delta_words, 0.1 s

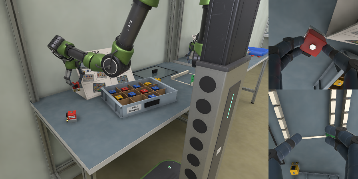R 454 360 1331, 0 100 0, 69 0 -73, 44, tips 0 -31 146, 12 30 147, -12 30 147. L -338 384 956, -1 100 1, 63 0 77, 34, tips 0 25 145, 12 -24 146, -12 -27 146. Base. Camera 512, 0 41 91, 100 -1 0

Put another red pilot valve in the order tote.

R right 0 close 1t500501500i500500500m500499500 L right 81 up 3 near 9 ccw 1 tipright 1 close 15t500485495i500515495m500510498 B500500500
